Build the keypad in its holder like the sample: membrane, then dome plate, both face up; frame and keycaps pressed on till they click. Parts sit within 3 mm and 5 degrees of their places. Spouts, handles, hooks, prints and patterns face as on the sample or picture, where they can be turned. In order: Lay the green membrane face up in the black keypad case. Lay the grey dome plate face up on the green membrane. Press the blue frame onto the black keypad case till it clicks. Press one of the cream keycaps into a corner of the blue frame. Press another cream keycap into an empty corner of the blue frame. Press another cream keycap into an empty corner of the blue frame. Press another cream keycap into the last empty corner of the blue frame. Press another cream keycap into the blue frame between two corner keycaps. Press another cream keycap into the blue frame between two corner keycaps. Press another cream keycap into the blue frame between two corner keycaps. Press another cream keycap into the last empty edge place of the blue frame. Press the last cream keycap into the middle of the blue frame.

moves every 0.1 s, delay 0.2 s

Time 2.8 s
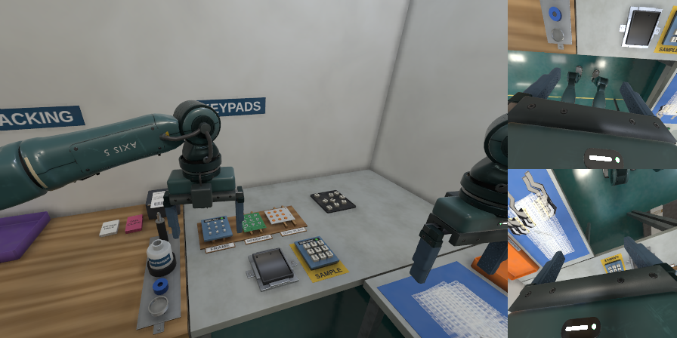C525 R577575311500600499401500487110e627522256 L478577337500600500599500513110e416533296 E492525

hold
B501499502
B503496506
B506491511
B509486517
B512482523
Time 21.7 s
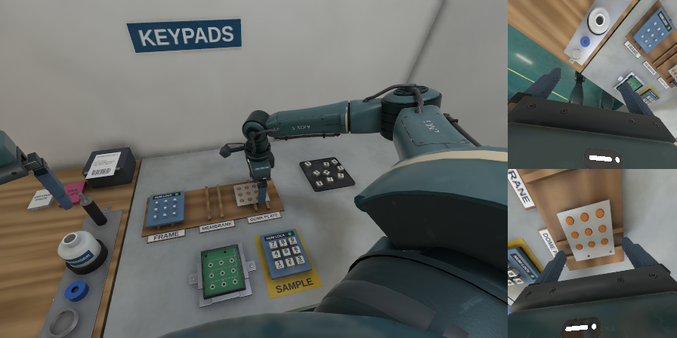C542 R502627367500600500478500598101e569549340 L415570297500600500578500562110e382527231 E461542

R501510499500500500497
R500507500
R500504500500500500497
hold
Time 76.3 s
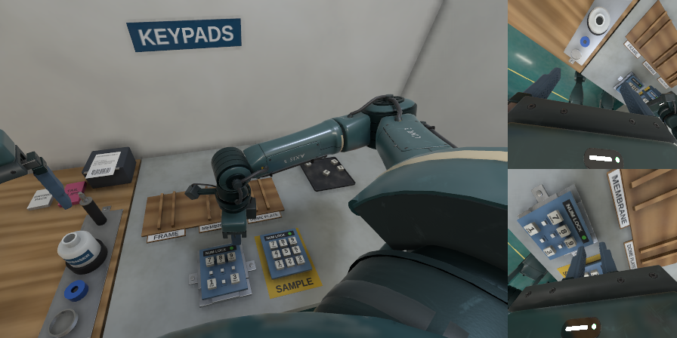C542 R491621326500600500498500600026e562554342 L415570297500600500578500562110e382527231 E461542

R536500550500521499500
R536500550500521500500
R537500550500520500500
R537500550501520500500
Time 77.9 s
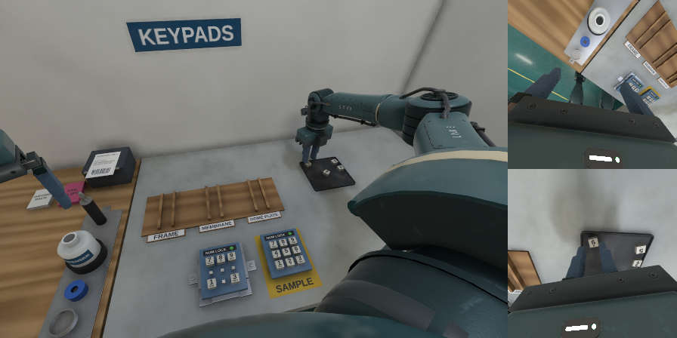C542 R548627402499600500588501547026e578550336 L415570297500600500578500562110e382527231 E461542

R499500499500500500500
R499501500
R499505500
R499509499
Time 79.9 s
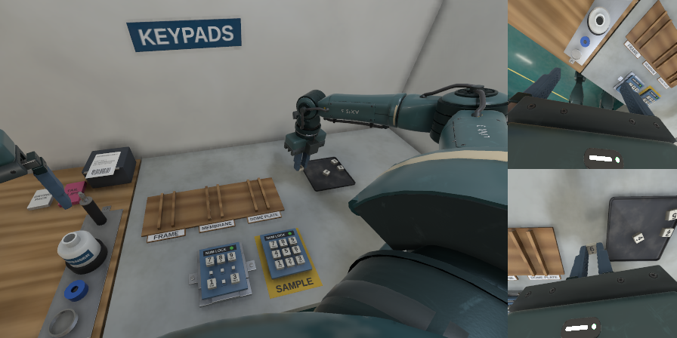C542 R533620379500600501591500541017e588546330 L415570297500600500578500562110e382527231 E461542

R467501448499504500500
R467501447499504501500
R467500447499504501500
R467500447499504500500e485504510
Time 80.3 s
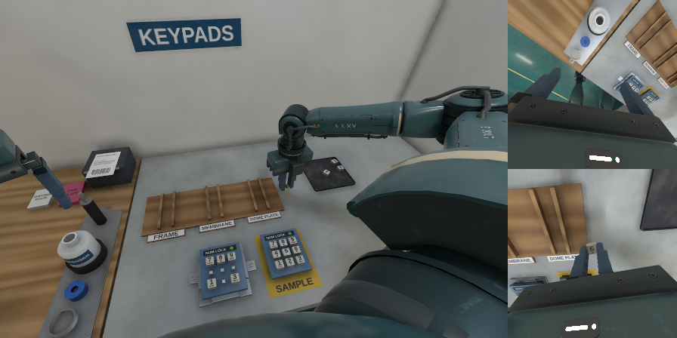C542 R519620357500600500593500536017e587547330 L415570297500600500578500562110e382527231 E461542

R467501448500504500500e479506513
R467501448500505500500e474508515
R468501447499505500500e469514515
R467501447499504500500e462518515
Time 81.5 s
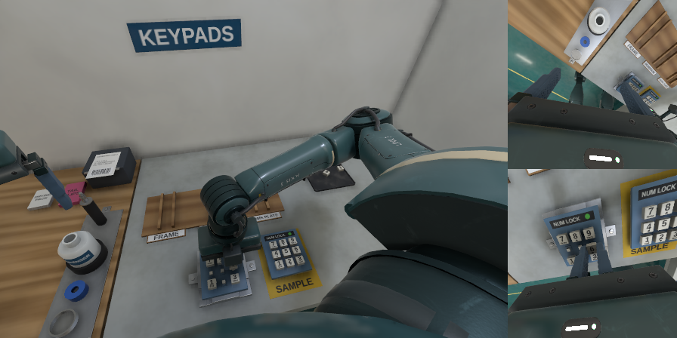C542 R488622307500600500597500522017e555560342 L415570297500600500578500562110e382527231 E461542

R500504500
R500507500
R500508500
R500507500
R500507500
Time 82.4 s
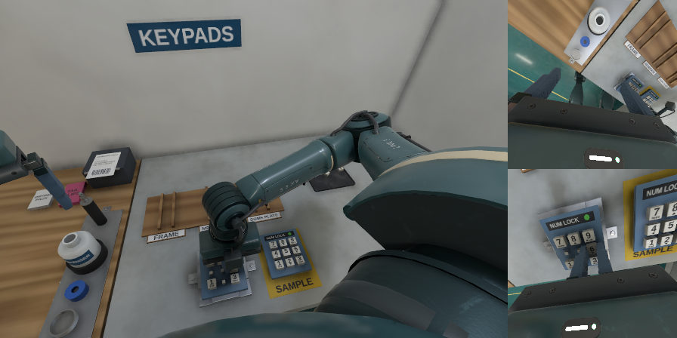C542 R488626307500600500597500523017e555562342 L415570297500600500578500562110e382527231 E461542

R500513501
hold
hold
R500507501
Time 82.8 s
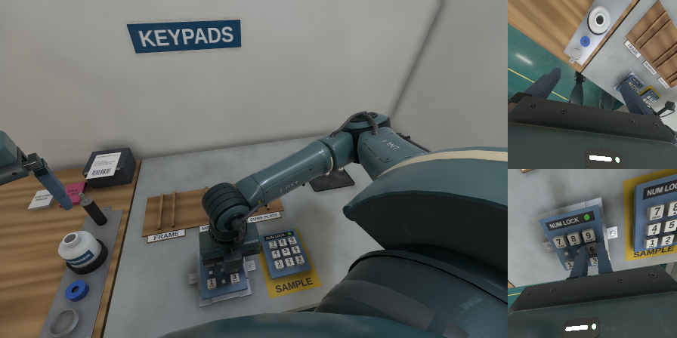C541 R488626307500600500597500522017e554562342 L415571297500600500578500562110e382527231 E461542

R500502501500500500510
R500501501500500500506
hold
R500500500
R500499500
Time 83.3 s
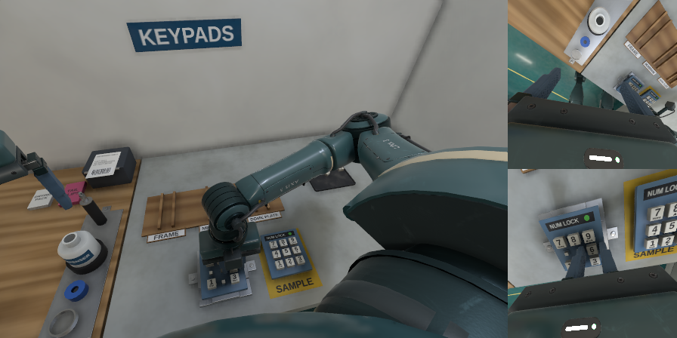C542 R488626307500600500597500522023e555562341 L415570297500600500578500562110e382527231 E461542

R500494500
R501489501500501500500
R506489507500503500500
R512491515500505500503
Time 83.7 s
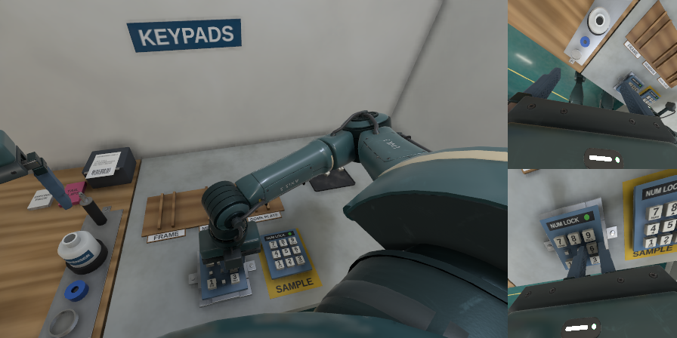C542 R488625307500600500598500522023e555562342 L415570297500600500578500562110e382527231 E461542

R524494528500509500500
R534496538500512500500
R539498544500514500500
R540498546500515500500
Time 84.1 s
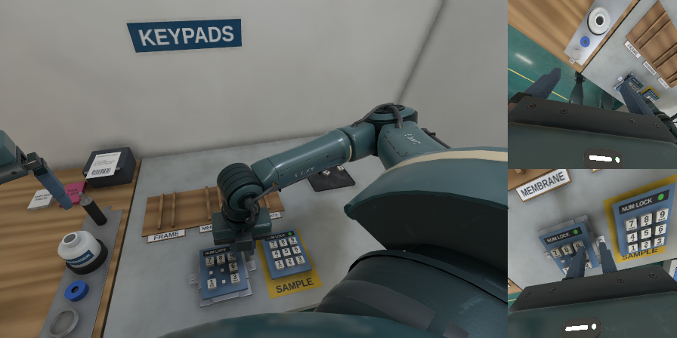C542 R496621315500600500599500512026e564558341 L415570297500600500578500562110e382527231 E461542

R540499546500515500500
R541500547500515499500
R540500546500515499500
R540500546500515500500
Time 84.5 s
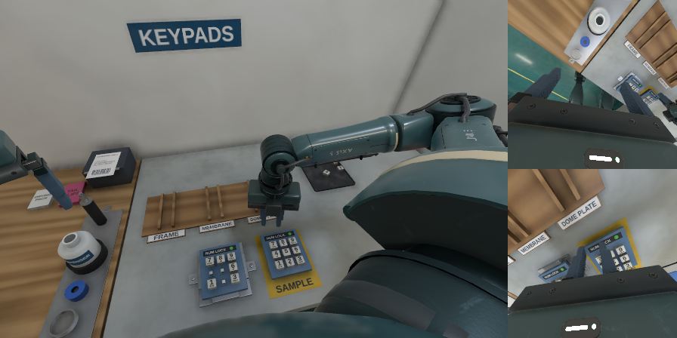C542 R515621337500600500599500488026e588548330 L415570297500600500578500562110e382527231 E461542

R540500545501515500500
R541500547501516500500
R539500546500515500500
R540500547500515500500
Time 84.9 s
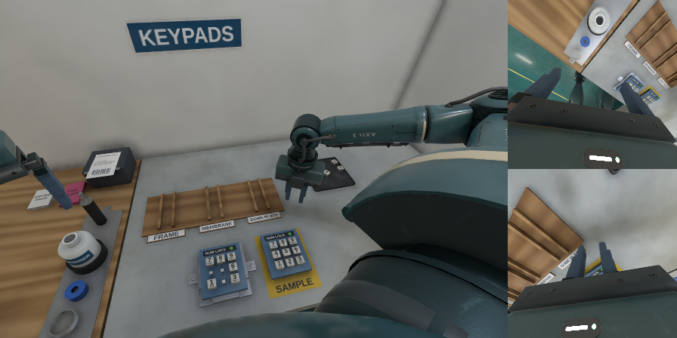C542 R532621356500600500594500466026e596543324 L415570297500600500578500562110e382527231 E461542

R540501545500515499500
R541503545501515499500
R539507544501515500500
R536511542501514500500
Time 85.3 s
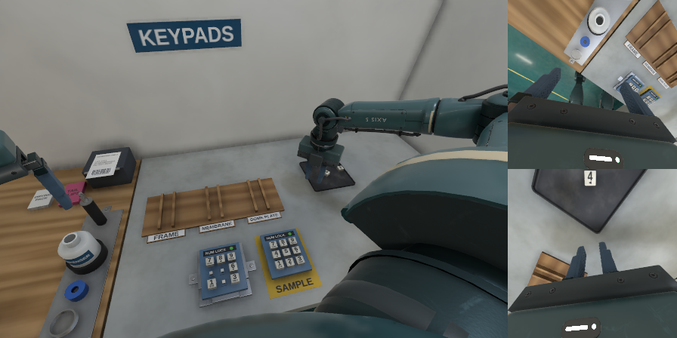C542 R549621376500600500584500445026e596543323 L415570297500600500578500562110e382527231 E461542

R528516533500510499500
R517518521500506499500e488505511
R508512510501503500500
hold
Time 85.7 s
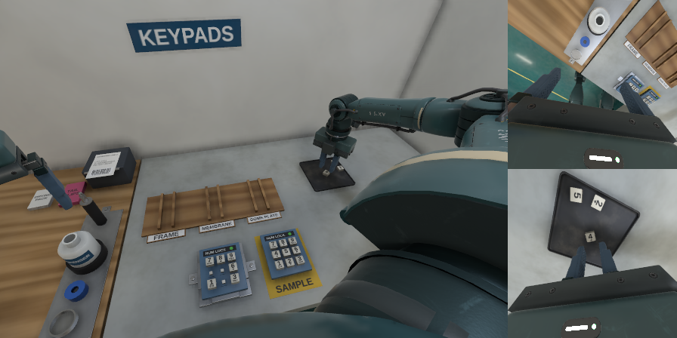C542 R561627390500600499574499433026e592546327 L415570297500600500578500562110e382527231 E461542

hold
hold
R499505500
R499510499
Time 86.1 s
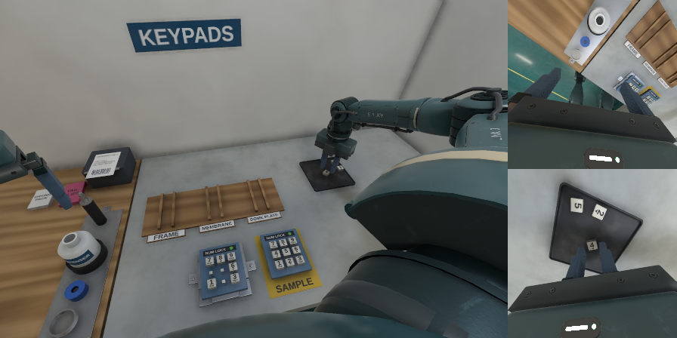C542 R561628391500600500574501432026e592546327 L415570297500600500578500562110e382527231 E461542

R499511499
R499509500500500500483
R499505500
R500502500
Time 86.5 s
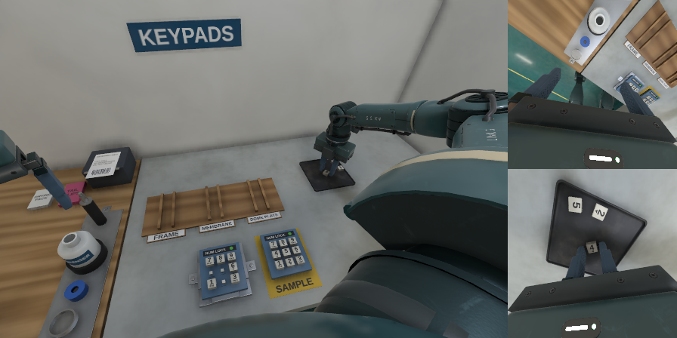C542 R561632391500600500574500432026e590547328 L415570297500600500578500562110e382527231 E461542

hold
R501499500
R500493500
R499487499
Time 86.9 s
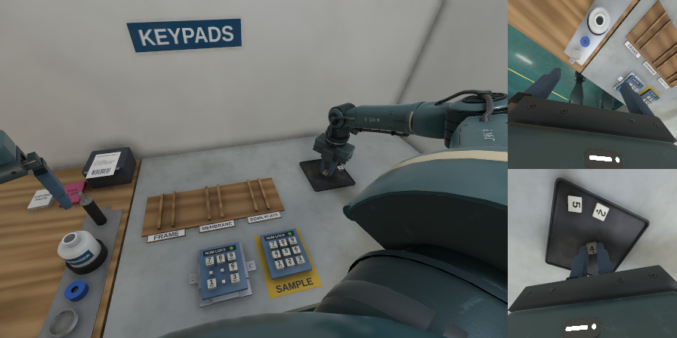C542 R561632391500600500574501432017e590547328 L415570297500600500578500562110e382527231 E461542

R493481493500498500500
R485479485499495500500
R472482472499491500500
R461486461500488500500
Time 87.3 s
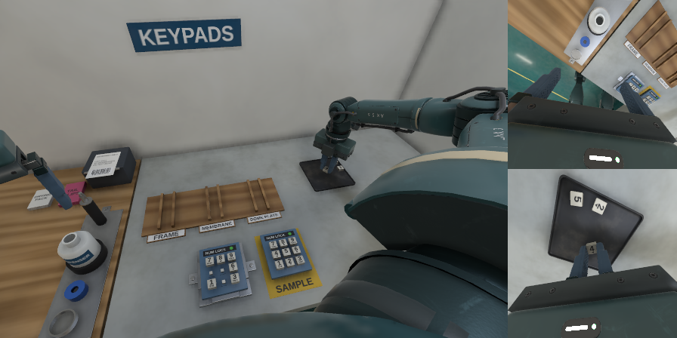C542 R558625388500600500576500435017e593544326 L415570297500600500578500562110e382527231 E461542

R455490455500486500500
R454495453499485500500
R452499452499484500500
R453500453499485500500
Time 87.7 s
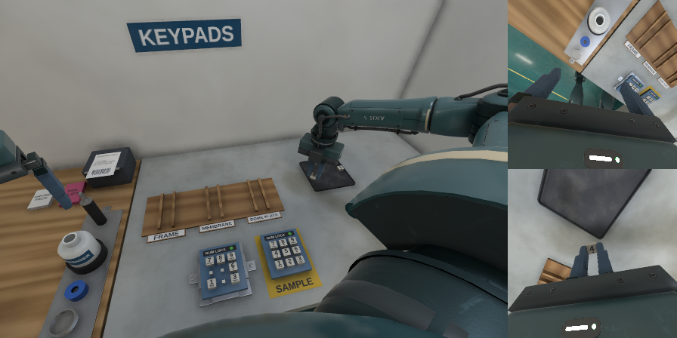C542 R543621372500600501586500449017e596543324 L415570297500600500578500562110e382527231 E461542

R453500452499485500500
R454501452500485501500
R453501452500485501500e476509518
R452500452499485500500
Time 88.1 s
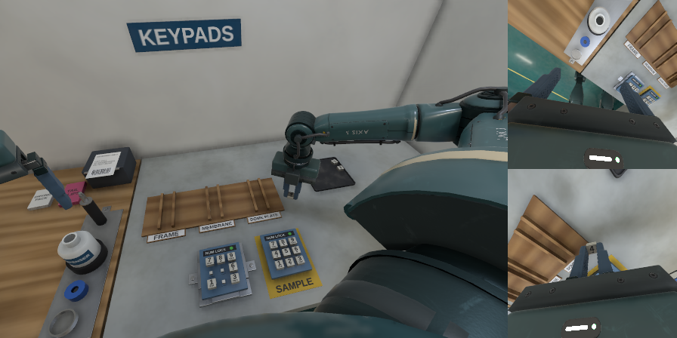C542 R523620352500600500595500469017e592545327 L415570297500600500578500562110e382527231 E461542

R453499453499485500500
R453501452500484500500
R454501453500485500500
R454502452499485500500
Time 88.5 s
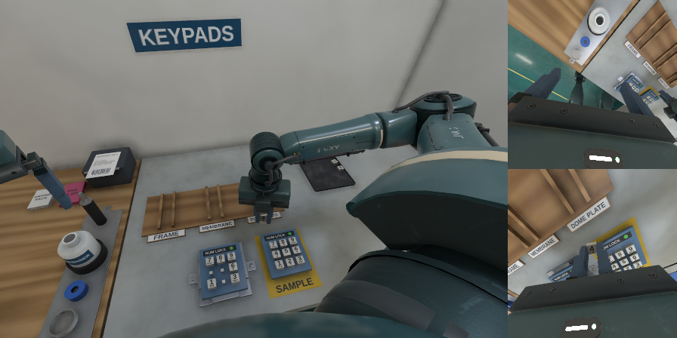C542 R503620332500600500600500491017e579550335 L415570297500600500578500562110e382527231 E461542

R454502453499485500500e438516513
R457503456500486500500
R467503467500490501500
R479503478500493501500
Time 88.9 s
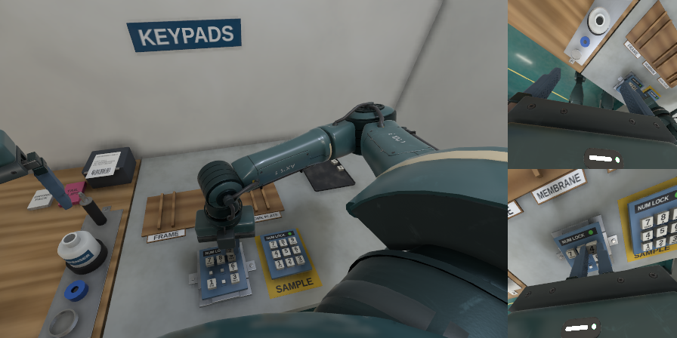C542 R484621312501600500599499514017e555558342 L415570297500600500578500562110e382527231 E461542

R491502490
R497501497
hold
hold
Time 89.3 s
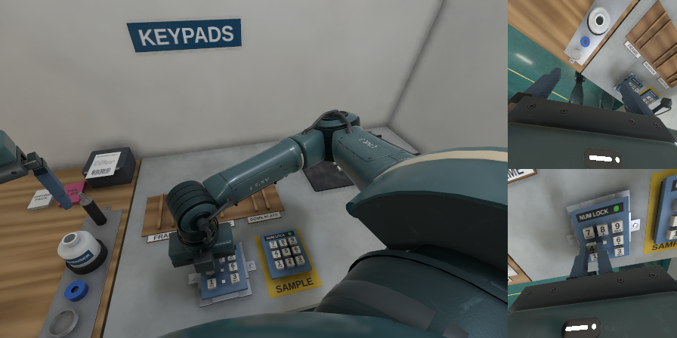C542 R476622304500600500598500522017e540562343 L415570297500600500578500562110e382527231 E461542

R500503500
R500507499
R500508499
R500506500
R500506500500499500500
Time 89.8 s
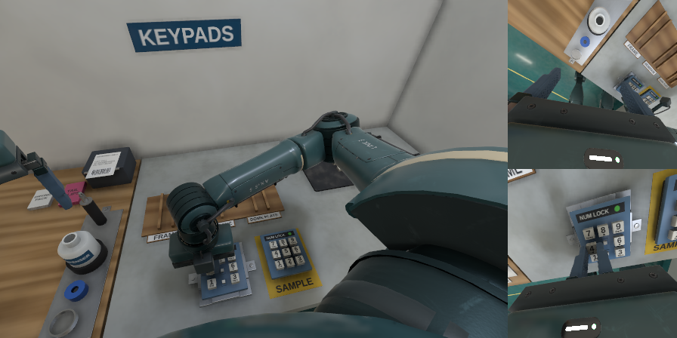C542 R476624304500600500598500522017e540563342 L415570297500600500578500562110e382527231 E461542

R500508500
R500511500
R500514501
R500515501
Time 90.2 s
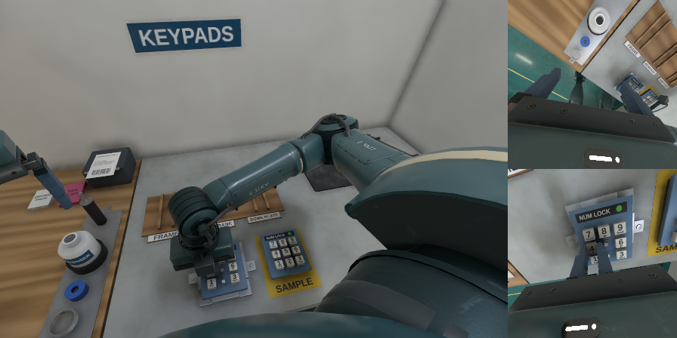C542 R476625304500600501597500523017e540564342 L415570297500600500578500562110e382527231 E461542

R500512501
hold
hold
R500506501
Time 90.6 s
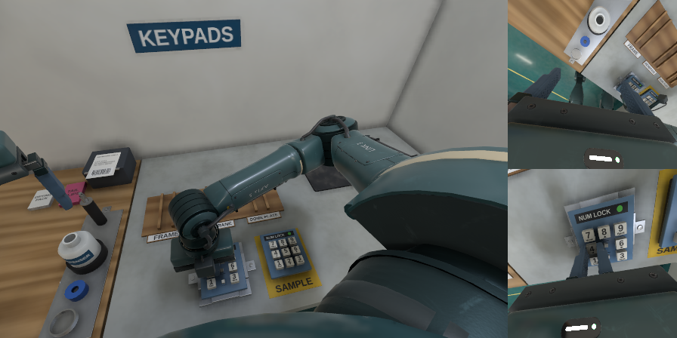C541 R476626304500600501597500523017e540564342 L415570297500600500578500562110e382527231 E461542

R500502501499501500510
R500501501499501500506
R500501500500500500500
hold
R500498500
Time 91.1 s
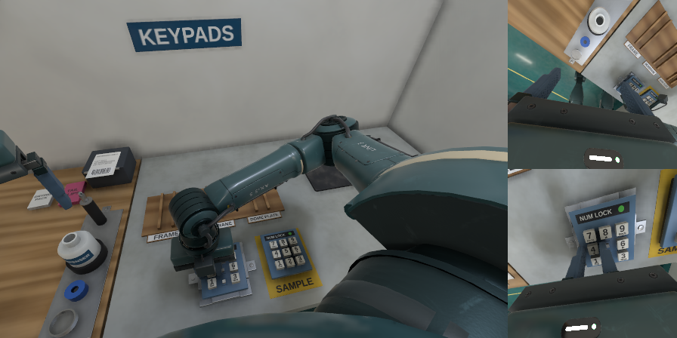C542 R476626304500600500598500522023e541564342 L415570297500600500578500562110e382527231 E461542

R500494500
R501489501500501500500
R507488507500504500500
R515491515500507500500
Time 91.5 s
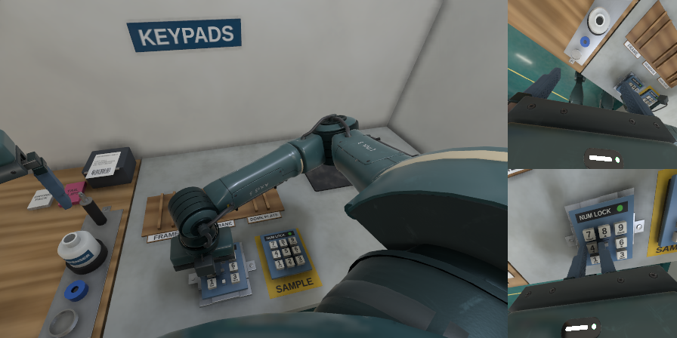C542 R476624304500600500598500522023e541564342 L415570297500600500578500562110e382527231 E461542

R529494528500513500500e541487500
R541495538500518500500e556482496
R547496544500521500500e564480490
R548498545500522500500e563480484
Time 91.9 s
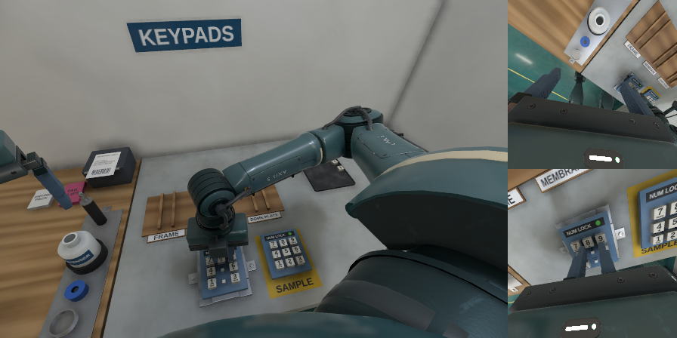C542 R485621312500600500600500508023e551560343 L415570297500600500578500562110e382527231 E461542

R548500545500523500500
R548500545500522500500
R549500546500522499500
R549500547500522499500
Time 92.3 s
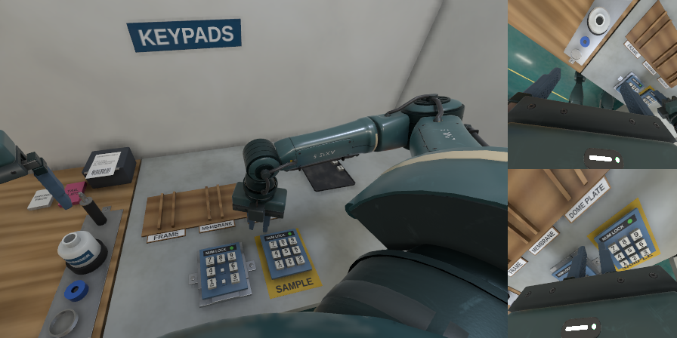C542 R508620333499600500596501472023e582550334 L415570297500600500578500562110e382527231 E461542

R548500545500522500500
R548500545501522500500
R549500545501522499500
R549500546500523500500
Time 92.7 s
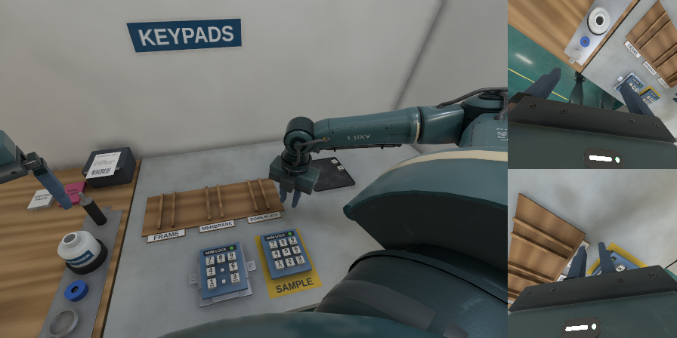C542 R526620351500600500584500445023e593545326 L415570297500600500578500562110e382527231 E461542

R548500546500523500500
R548500545500522500500
R549501546500522499500
R549504546501523499500
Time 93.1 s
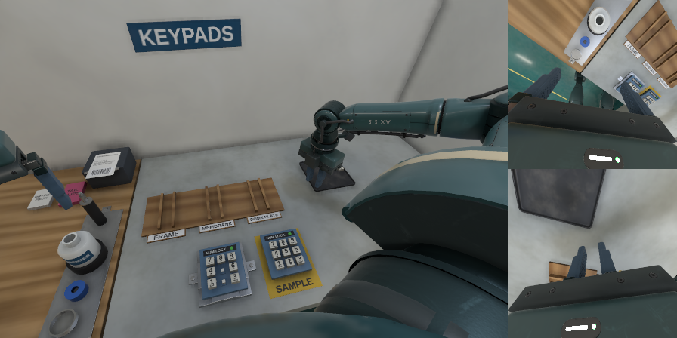C542 R546621370500600499561500421023e598542321 L415570297500600500578500562110e382527231 E461542

R547508543501522500500
R544511541500520500500
R533515532500515499500
R521517521501510499500
